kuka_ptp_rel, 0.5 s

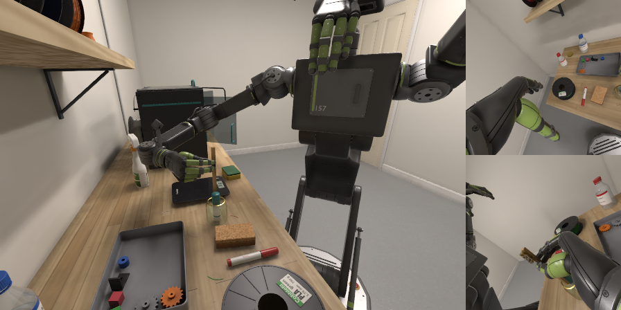R joints 29 60 -35 68 149 -93 -18, 383 -306 195, -61 77 -16, 78 63 2, 3, tips 15 38 124, 24 55 126, 6 55 125, -10 43 56, -22 42 51. L joints 136 15 -89 108 -80 91 -87, 360 -28 452, 0 0 -100, -100 0 0, 96, tips 15 12 123, 21 -106 124, 4 -106 125, -13 -107 122, -28 -104 102. Torso joints 456. Camera 853 39 439, -81 -46 -35, -48 87 -3

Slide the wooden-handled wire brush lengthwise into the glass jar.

R: PTP_REL {A1 -0.82, A2 -2.39, A3 -0.40, A4 -3.70, A5 -1.89, A6 -1.18, A7 -3.39}
R: GRIP(0.0)
